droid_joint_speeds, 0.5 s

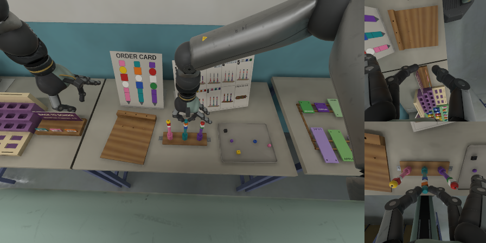R joints 106 5 -122 98 -57 12 -93, 481 0 197, -1 0 -100, 9 -100 0, 11, tips 0 -16 145, 23 94 136, 0 13 147, -23 97 134. L joints 131 66 -127 117 -83 15 120, 446 377 334, 0 -1 -100, -95 30 0, 27, tips 0 23 144, 23 -100 131, 0 -22 146, -23 -102 129. Torso joints 856. Base. Head 2 59. Camera 124 5 767, 52 2 -86, 4 -100 0

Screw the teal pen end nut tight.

[-0.21, 0.10, 0.27, -0.06, -0.29, -0.14, 1.94, 1.00, 0.000, 0.000, 0.000, 0.000, -0.002, 0.001, 0.000, 0.000, 0.000, 0.000, -0.003, 0.000, 0.00, 0.00, 0.00, 0.00, 0.00, 0.00, 0.00, 0.78, 0.000, 0.000, 0.000, 0.000, 0.000, 0.000, 0.000, 0.000, 0.000, 0.000, 0.000, 0.000, -0.001, 0.000, 0.000, 0.000, 0.00, 0.00]
